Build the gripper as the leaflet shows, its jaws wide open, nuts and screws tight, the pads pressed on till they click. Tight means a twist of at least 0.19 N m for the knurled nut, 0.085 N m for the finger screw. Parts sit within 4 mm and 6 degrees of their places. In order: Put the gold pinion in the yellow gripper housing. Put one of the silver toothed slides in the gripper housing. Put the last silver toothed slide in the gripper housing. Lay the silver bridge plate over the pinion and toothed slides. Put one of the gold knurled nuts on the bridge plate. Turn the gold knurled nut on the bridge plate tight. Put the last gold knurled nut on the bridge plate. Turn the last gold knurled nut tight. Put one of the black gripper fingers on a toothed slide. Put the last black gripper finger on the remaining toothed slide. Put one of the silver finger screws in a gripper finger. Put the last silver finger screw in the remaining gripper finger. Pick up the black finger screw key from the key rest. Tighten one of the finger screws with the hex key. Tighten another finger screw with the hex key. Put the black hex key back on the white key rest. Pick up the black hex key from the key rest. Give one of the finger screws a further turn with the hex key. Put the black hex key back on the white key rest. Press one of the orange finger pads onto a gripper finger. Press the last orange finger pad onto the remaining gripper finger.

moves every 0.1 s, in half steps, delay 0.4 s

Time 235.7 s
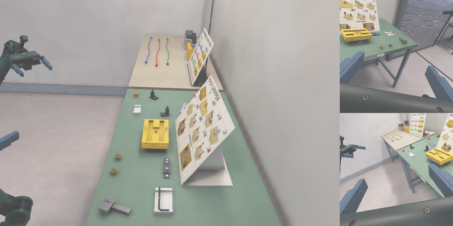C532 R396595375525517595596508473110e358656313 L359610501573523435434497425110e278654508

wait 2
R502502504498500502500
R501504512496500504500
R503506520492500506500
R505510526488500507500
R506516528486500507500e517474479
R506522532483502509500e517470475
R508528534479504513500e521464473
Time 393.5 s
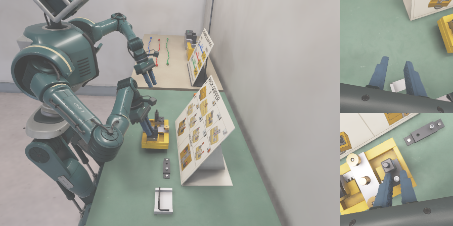C532 R486656456541590489475500403014e457614388 L482640539541588478452500412029e428581618

R525482426500484506500
R541510418500482506500
R551530422500482506500
R551550432500482506500
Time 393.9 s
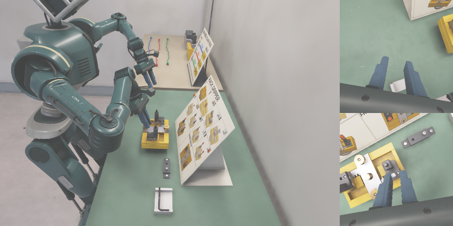C532 R484644453541591491478500402020e460603385 L482640539541588478452500412029e428581618

R546564442502482504500
R540574452502484504500
R532578464502484502500
R520570478500486502500
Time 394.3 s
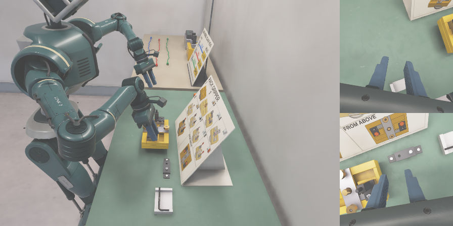C532 R493647435537593496491499400030e446598370 L482640539541588478452500412029e428581618

R512552488500490502500
R504526496
R500508500
hold
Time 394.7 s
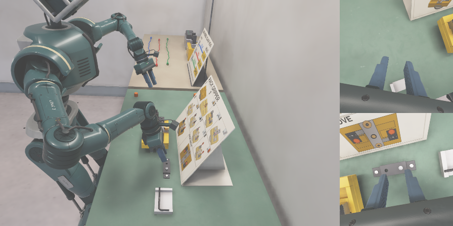C532 R501664426535594501504500400030e438600366 L482640539541588478452500412029e428581618

hold
R502502500500500506500
R506504500498500514500e522494512
R508508500498500524500
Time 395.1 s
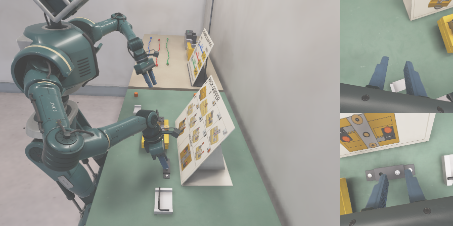C532 R502669425534594503507500400030e438602366 L482640539541588478452500412029e428581618

R508510500498500530500
R502514500498500534500
R500518500498498532500
R498522500498498522500
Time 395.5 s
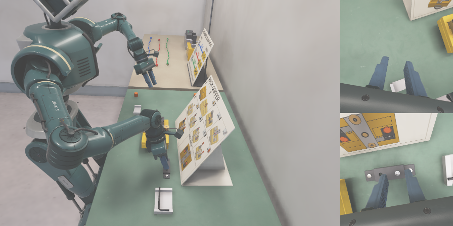C532 R503669424527596502507500400030e440602367 L482640539541588478452500412029e428581618

R498524500498500512500
R498516500
hold
hold
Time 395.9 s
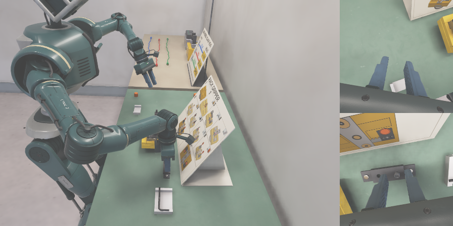C532 R504673424503600501508500400030e448603373 L482640539541588478452500412029e428581618

R500500500500500500470
hold
hold
hold
hold
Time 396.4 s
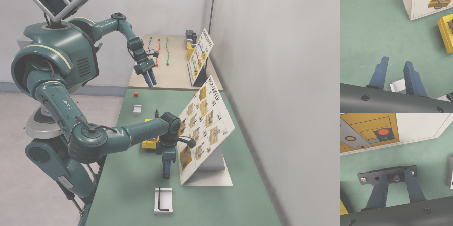C532 R503676424500600500508500400030e450604375 L482640539541588478452500412029e428581618

hold
hold
hold
R500488500
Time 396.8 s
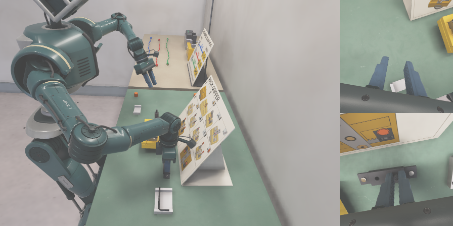C532 R503676424500600500508500400009e450604375 L482640539541588478452500412029e428581618

R500474500
R500456500
R500440502
R500422506500502500500
R498408512
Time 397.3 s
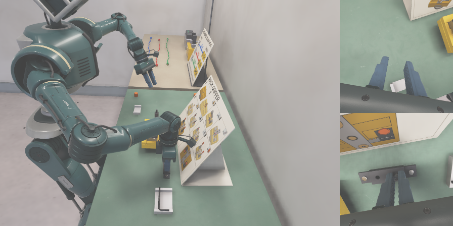C532 R503673424500600500508500400008e450603375 L482640539541588478452500412029e428581618

R498402522
R496404532500502502500
R494408544e528460518
R494412552498502500500e536462530
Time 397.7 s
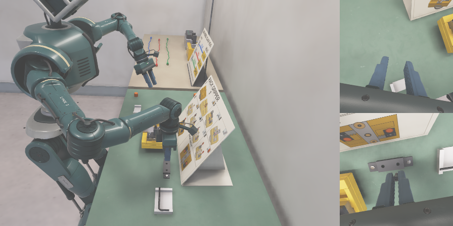C532 R503659425500600500507500400008e450599374 L482640539541588478452500412029e428581618

R493422564
R491434576
R489448586500502500500
R489462592e544460560 Le500500498
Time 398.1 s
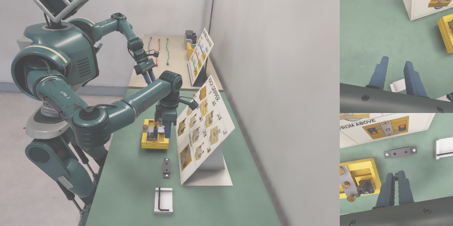C532 R502638434500600500505500400008e454592376 L482640539541588478452500412029e428581618

R487482598500502502500e541464566
R487498600e539488572
R489522598502502500500e535506574
R489542592
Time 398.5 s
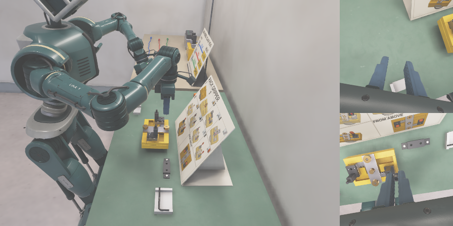C532 R500624454500600500504500400008e466583390 L482640539541589478452500412029e428580618

R491560578
R491576564500502500500
R496586548
R498586530502502498500
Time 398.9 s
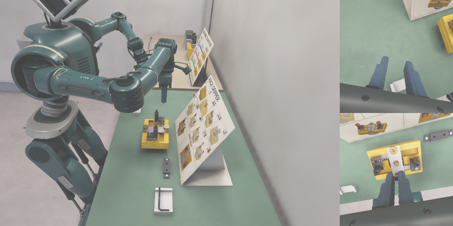C532 R498626473499600500502500400008e472582402 L482640539541588478452500412029e428580618

R498570514
R498550504
R500526502
hold
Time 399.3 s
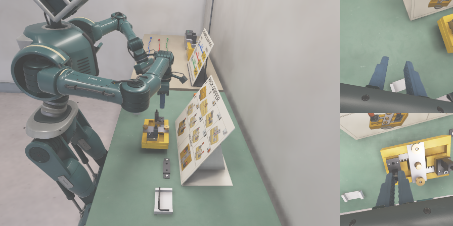C532 R497646487500600500501500400008e476592415 L482640539541588478452500412029e428580618

hold
hold
R502506498
R504512498
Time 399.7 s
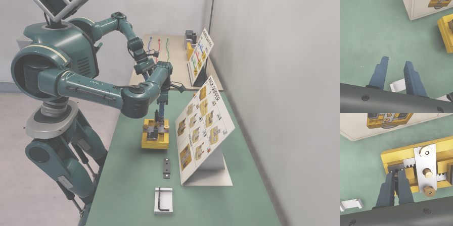C532 R497653487500600500501500400008e475595416 L482640539541588478452500412029e428580618

R502514498
R500512500
R500514500
R500516500
R500510500
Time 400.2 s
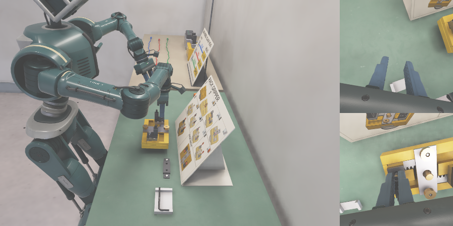C532 R497654487500600500501500400008e475596416 L482640539541588478452500412029e428580618

R500504500
hold
hold
R500504500500516500500
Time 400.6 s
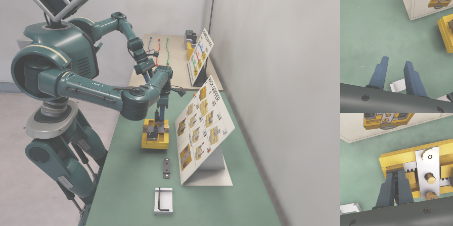C532 R497657487500600500501500400008e475597416 L482640539541588478452500412029e428580618

R500504500500530500500
R500504500498534500500
R500504500498532500515
R500504500500520500506
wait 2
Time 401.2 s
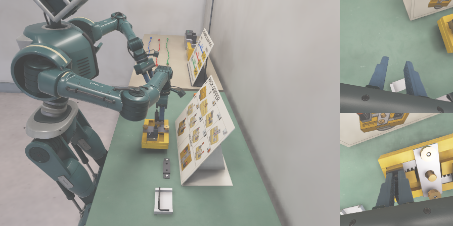C532 R497657487500600501490501400008e475598416 L482640539541588478452500412029e428580618

hold
hold
hold
R500498500
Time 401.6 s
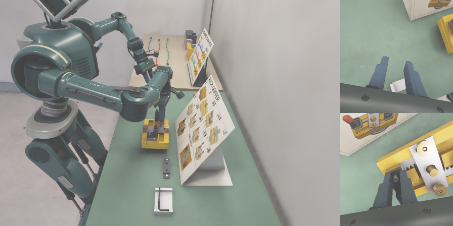C532 R497657487500600500475500403014e475599416 L482640539541588478452500412029e428580618

R500480500
R500460498500502500500
R500448484498508500500
R500446466494514500511
R502454442492522500500
R503466422490530500500
R503476410488534498500
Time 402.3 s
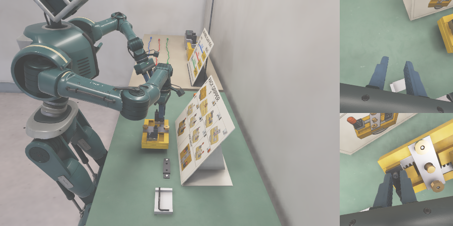C532 R497653487500600500474500403014e475596415 L482640539541588478452500412029e428580618

R503484408486534496500
R503492406486534496500
R503496406488534496500
R501502406488534496500
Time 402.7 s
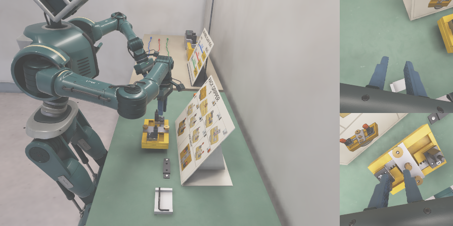C532 R497642472500600494456495410025e472590403 L482640539541588478452500412029e428580618

R501506408488532496500
R503512408488532494500
R503518410488532492500e464496454
R503522410488534492500
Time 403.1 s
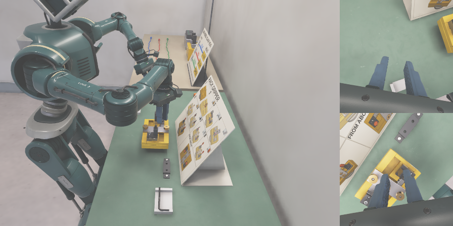C532 R497640451501599485434489426025e466588390 L482640539541588478452500412029e428580618

R503526412488532492500
R501534414488532490500
R501540418488532490500
R501546422488532488500
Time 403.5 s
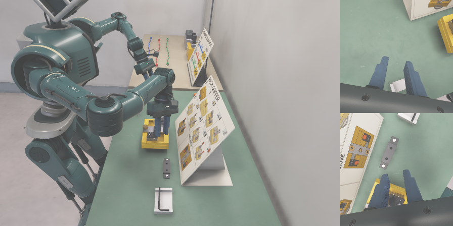C532 R498644431501597476417487446025e458588379 L482640539541588478452500412029e428580618

R503552426488532488500
R503558434490530488500
R502562444490528488500
R500554458492524490500
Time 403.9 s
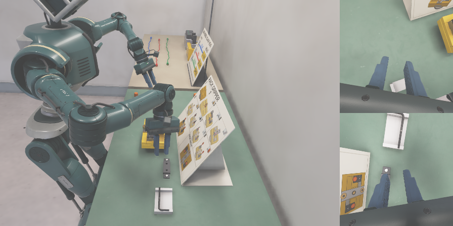C532 R498650414500595468406489467025e451590373 L482640539541588478452500412029e428580618

R500538474494516492500
R500520488496508494500
hold
R500500500500500500500
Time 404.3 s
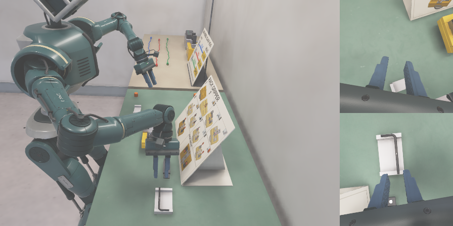C532 R498663399501592461401496490025e446594370 L482640539541588478452500412029e428580618

hold
R500502498
R498514490500502500500
R496526482e496498496
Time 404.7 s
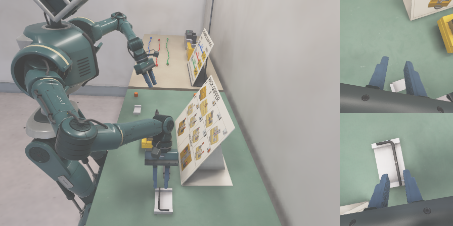C532 R498668395501591458400500498025e445597370 L482640539541588478452500412029e428580618

R496534478500502500500e498500498
R500534482e494510498
R500522490
hold
R500500502
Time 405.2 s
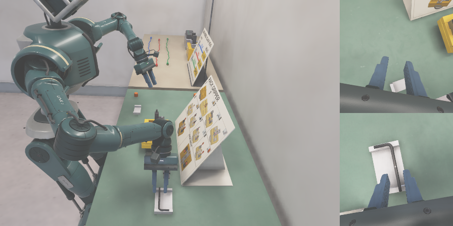C532 R497672392500591458400500499025e445597369 L482640539541588478452500412029e428580618

R500500502500500500475
hold
hold
hold
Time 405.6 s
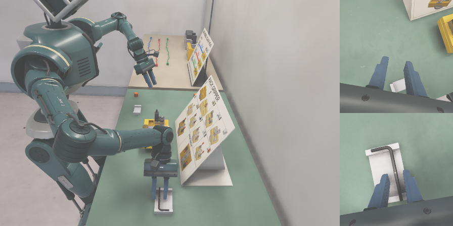C532 R497676390500591458400500499025e444598369 L482640539541588478452500412029e428580618

hold
hold
hold
hold
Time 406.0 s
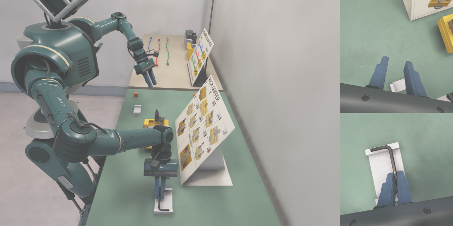C532 R497676391500591458400500499005e445598369 L482640539541588478452500412029e428580618

R500484500502498500500
R500468504504496502500
R500462510510488506500
R500466516516480508500
R502468522520474508500
R502466526520472508500
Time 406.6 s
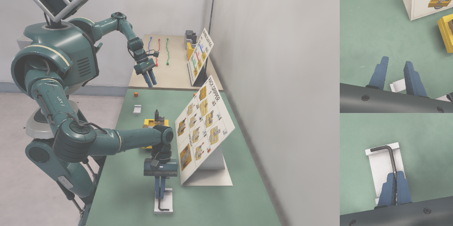C532 R497674391501591459400500498004e444597368 L482640539541588478452500412029e428580618

R502466530520472506500
R502466532522470506500
R502468534522470506500
R502470534522470504500 L500498500500502500497
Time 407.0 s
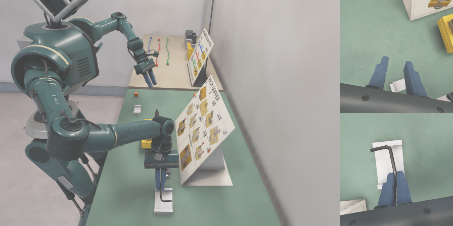C532 R497667394501595468401496485004e441594366 L482640539541588478452500412029e428580618

R502470536522470502500 L502494500502508500500
R502472538522472500500 L504488498504514500500
R504474538520472500500 L504480496508522502500
R504474538520470500500 L504476494510528502500
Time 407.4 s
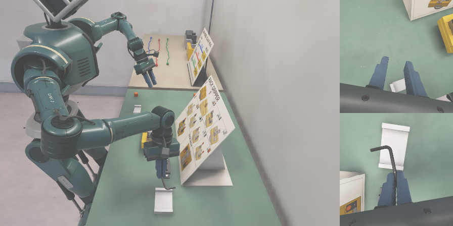C532 R498659402502599486409496459004e439591365 L482640539541588478452500412029e428580618

R504474540522470498500 L506474492508532502500
R502474542522470496500 L508474492508534502500
R502476542520470494500e502490500 L508474490508536502500
R502478542520470494500e502490500 L510474490508536502500
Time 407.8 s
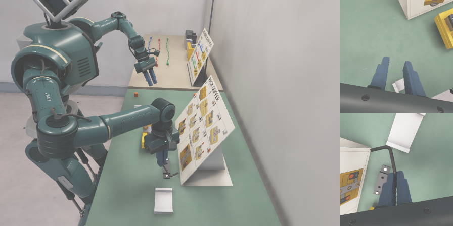C532 R499652411503600503420504440004e438590364 L483637539537590477441504420026e429578618

R502478542522472492500 L510474490508536502500
R502478544522472492500 L510474490506534502500
R504478544522472490500 L510476490506534502500
R504480544522472488500 L512476490506536500500
